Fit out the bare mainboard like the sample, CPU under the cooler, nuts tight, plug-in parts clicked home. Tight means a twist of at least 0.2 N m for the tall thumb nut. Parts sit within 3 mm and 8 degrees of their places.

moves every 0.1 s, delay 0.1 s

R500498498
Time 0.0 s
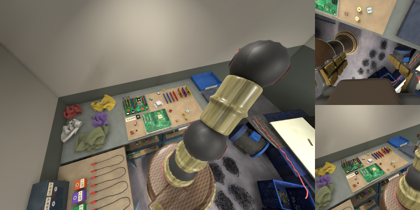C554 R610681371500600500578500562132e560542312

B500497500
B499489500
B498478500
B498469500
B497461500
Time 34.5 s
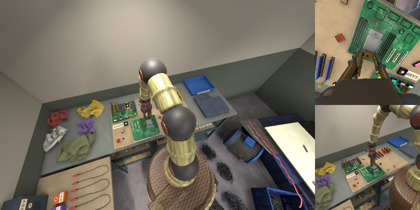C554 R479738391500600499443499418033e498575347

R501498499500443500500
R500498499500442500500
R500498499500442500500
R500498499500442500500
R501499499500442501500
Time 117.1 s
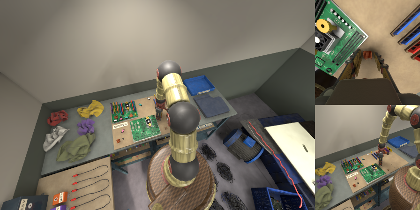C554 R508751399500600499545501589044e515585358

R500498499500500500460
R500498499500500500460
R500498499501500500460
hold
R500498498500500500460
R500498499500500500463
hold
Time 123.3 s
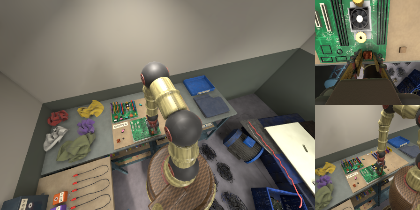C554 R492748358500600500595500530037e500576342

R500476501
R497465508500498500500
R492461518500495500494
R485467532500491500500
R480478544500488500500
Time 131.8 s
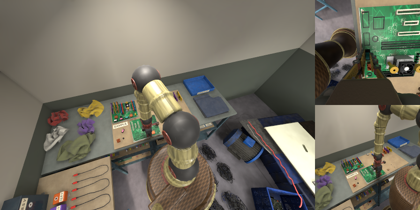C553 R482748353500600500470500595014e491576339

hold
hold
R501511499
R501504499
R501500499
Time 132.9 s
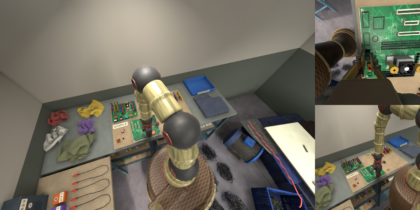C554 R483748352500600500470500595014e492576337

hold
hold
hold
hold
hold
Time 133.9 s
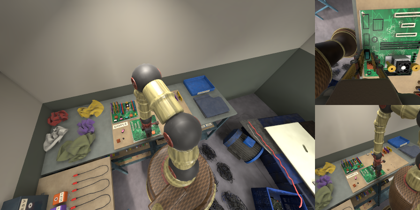C554 R480743352500600500466500594024e492572334

R458488507500480500500
R449494509500476500500
R446497510500474500500
R446498509499474500500
R447498509500474501500
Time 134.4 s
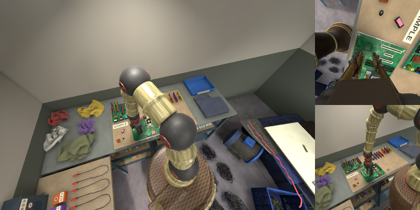C554 R458740357501600500434501575031e483572330

R448499509500474501500
R451499508500475501500
R456500508500478501500
R464501507500482501500
R469503506500485501500
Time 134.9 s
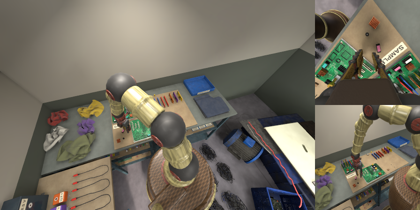C554 R433741361501600500408501540031e470578328

R476505504500488501500
R484508503500492501500
R493506502500496501500
R499503500500498501500
hold
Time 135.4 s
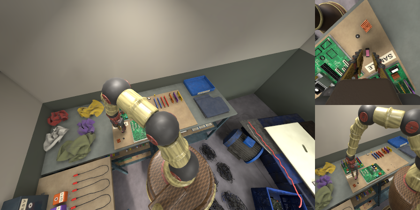C554 R423744363501600499403501525031e464584329

hold
R501498500
hold
hold
R502498501
hold
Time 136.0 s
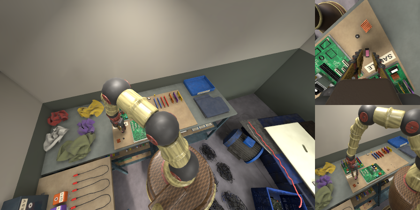C554 R423744363500600499403501525031e464584329

R503498501
hold
hold
R501506499
R501513499
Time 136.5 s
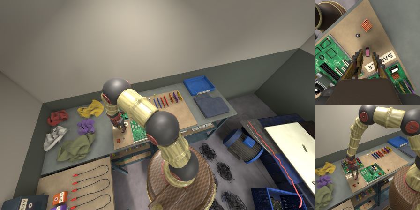C554 R423745363500600500403500525031e464585329

R501516499
R501512500
R502507499
hold
hold
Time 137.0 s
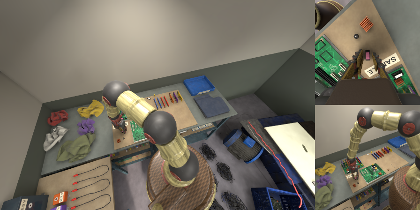C554 R423751363501600499403501525031e462589331

R501498500500500500469
hold
hold
hold
hold
hold
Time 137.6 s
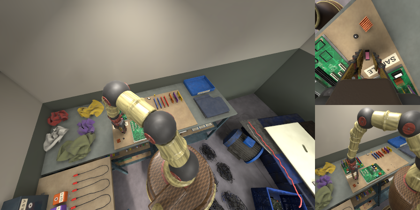C554 R423751363501600499403501525031e462590331

hold
hold
hold
hold
hold
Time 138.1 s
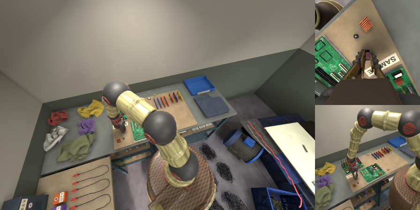C554 R423751363501600499403501525015e462590331

hold
hold
hold
hold
hold
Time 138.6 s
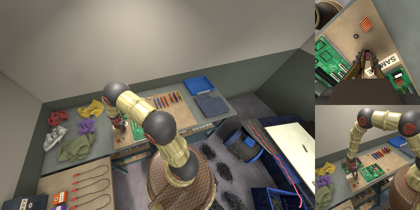C554 R423751363501600499403501525014e462590331

hold
hold
R502498499
hold
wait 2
R505489499500501501500
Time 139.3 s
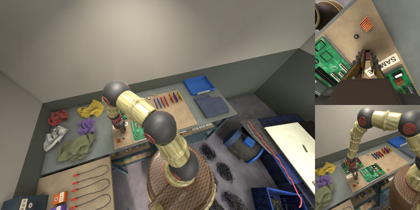C554 R423751363501600499403501525014e462589331

R510481497500505501500
R524477493500514500500
R538480488500522499500
R548486485500528500500
R552491484500531500500
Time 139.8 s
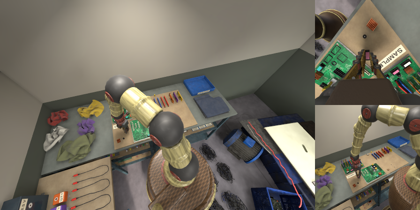C554 R434743359500600500411500546014e468581329

R553495484500532499500
R551496484500531499500
R547497485499528499500
R542498487499525500500
R535501489500521500500
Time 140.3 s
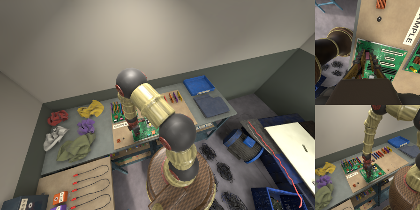C553 R459741351499600500448500586014e480572328

R529505490500517499500
R520508493500512499500
R512509496500507500500
R507506498500503500500
hold
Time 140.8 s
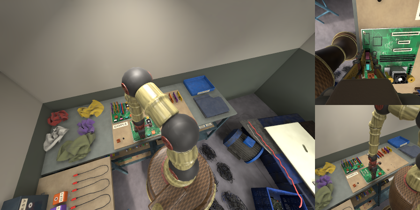C554 R470745348500600500470500595014e484573330

hold
hold
R501501500
R501503500
R501505500
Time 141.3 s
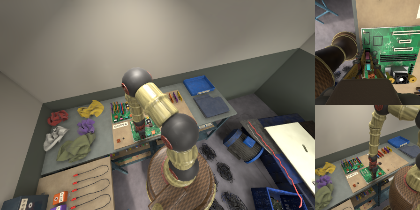C553 R470746348500600500470500595014e484574331

R501504500
R501504500
R501504500500500500500
R501506500
R501509499
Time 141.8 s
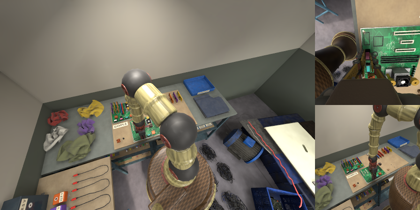C553 R470748348500600500470500595014e483576332

R501514499
R501517499
R501517500
hold
hold
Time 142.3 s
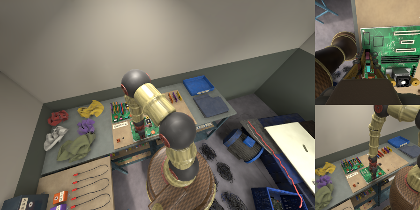C553 R468748350500600500470500595014e481577334

R501510500
R501503500
R501500500
R501497500
R501496500
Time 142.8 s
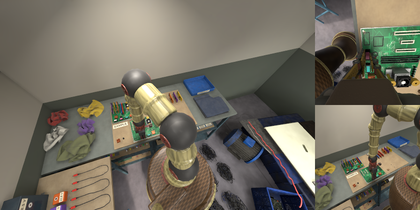C553 R470748348500600500470500595014e483576332

hold
hold
R501496500500500500510
hold
hold
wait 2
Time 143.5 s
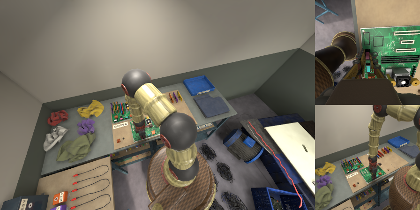C554 R470748348500600500470500595015e483576332

hold
hold
hold
R502493500
R502483501
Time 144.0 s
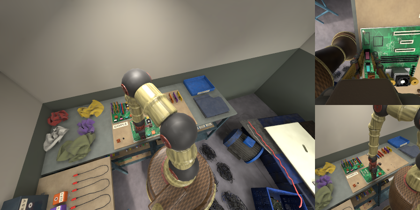C554 R470747348500600500470500595024e483576332

R502472508500501500507
R503466521500504500500
R504469536500506500500
R504479549500508500500
R505489555500509500500
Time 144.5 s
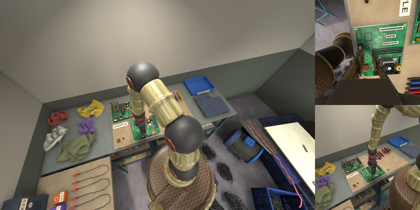C553 R471734359500600500476500597030e490566330

R505496557500510499500
R505498557500511499500
R505498556501510500500
R505498556501510500500
R505499556501510500500
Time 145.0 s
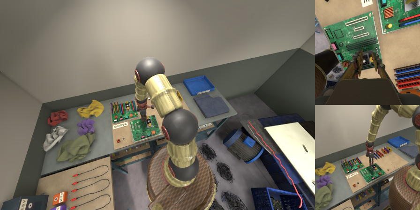C554 R473732388500600499494501600031e496571341

R505499556501510500500
R505499556501510500500
R504498556501510500500
R504499556501510500500
R504499555501510500500
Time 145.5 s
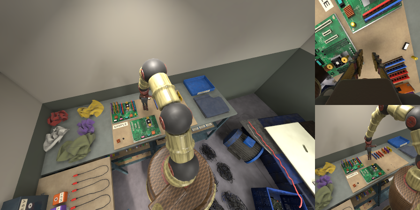C554 R475732417500600499512501599031e498581354

R504498555501510500500
R504499554502510500500
R504501550502509500500
R503504543501508500500
R502506535501506500500
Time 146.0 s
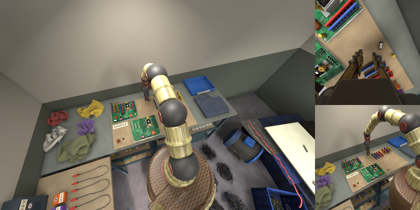C554 R477734447500600499530501595031e501599368

R501511528501505500500
R501517523501504500500
R501519516501504500500
R501518508
R501512502
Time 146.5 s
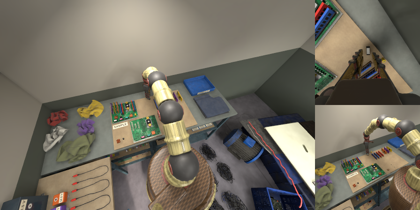C554 R478742458500600498537502593031e501612374

hold
hold
R499497498501500500500
hold
hold
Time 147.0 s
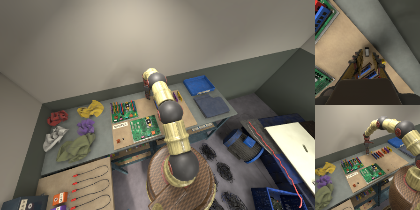C554 R478744459500600500537500593031e501615375

hold
hold
R499498497
hold
hold
hold
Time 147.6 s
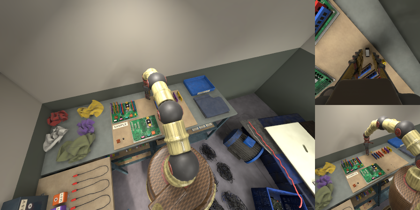C554 R478744459500600500537500593031e501615375

R500505498
R500512498500499500500
R500516498
R499512499
R500506499501500500500
hold
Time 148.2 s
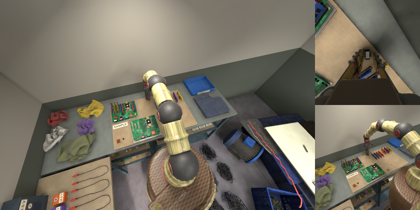C554 R477751459500600499536501593031e501620375

hold
R500497498500500500469
hold
hold
hold
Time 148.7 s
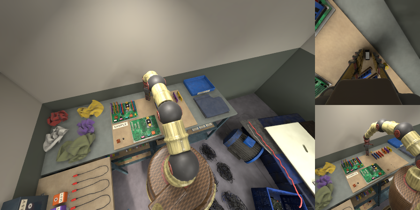C554 R477751459500600500536500593031e501620376

R500498498
hold
hold
hold
hold
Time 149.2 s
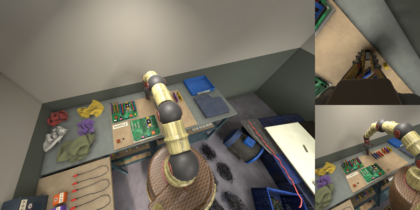C554 R477751459500600500536500593015e501620376

hold
hold
hold
hold
hold
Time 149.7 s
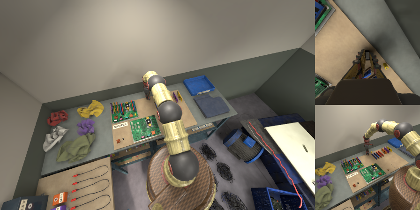C554 R477751459500600500536500593014e501620376

R500487496
R499476491500499500500
R496467478500496500500
R494469462500494500500
R491476451500492500500
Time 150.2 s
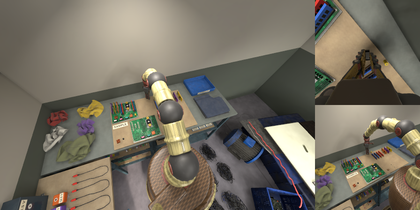C554 R477744454500600500534500594014e501611372

R490485445499491500500
R490494442499491499500
R490496442499491500500
R490497442499490500500
R490496442499490500500
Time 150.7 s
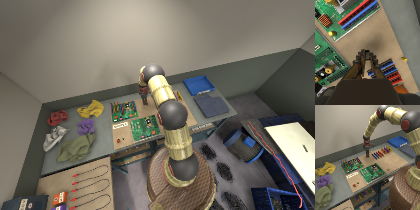C554 R472737428500600501519499598014e497590361

R490497442499490500500
R490497442499491500500
R490496442499491500500
R490496442499490500500
R490497442499490500500
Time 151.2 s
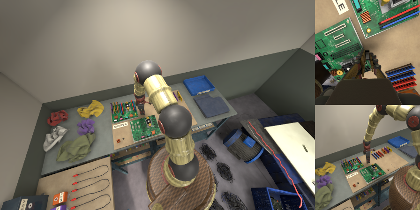C554 R467736399500600501502499600014e492578347

R491497442499491500500
R491497443499491500500
R491497444499490500500
R491498445499491500500
R491499448499492501500
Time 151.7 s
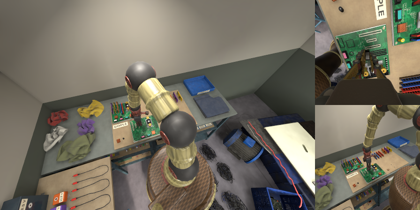C554 R462735369501600501485500599014e487571334

R493502456499493501500
R495506464499494501500
R496512471499495500500
R497516476499495500500
R498517484
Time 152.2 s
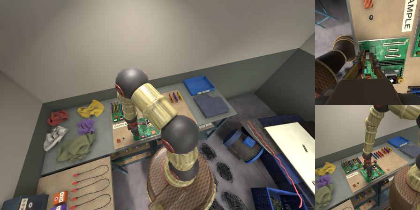C553 R458738348500600500473500596014e480570325

R500516492
R501509498
hold
hold
hold
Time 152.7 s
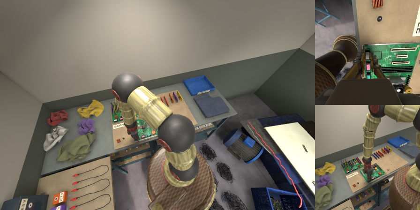C554 R457745344500600499470501595014e477575325

hold
hold
hold
R502499501
hold
hold
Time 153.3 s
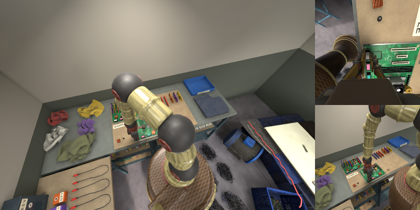C553 R457745344500600499470501595014e477575325

hold
R501501500
R501504500501499500500
R502505500
R502504499
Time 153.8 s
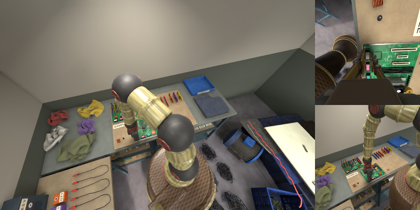C553 R457746344501600500469500595014e476576326

R501503499
R501504500
R501506500
R502510500
R502514500
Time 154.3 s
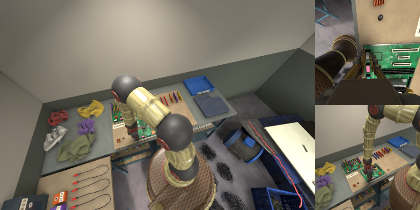C553 R457748344500600500469500595014e475577327

R502518500
R502518500
hold
Re491515511
hold
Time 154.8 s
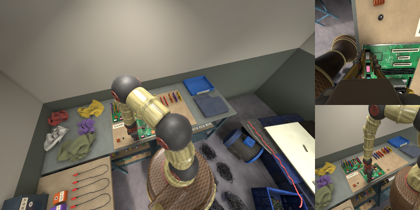C553 R455748346500600500469500595014e473578329

hold
R502511500
R502504500
R502500500
R502497500
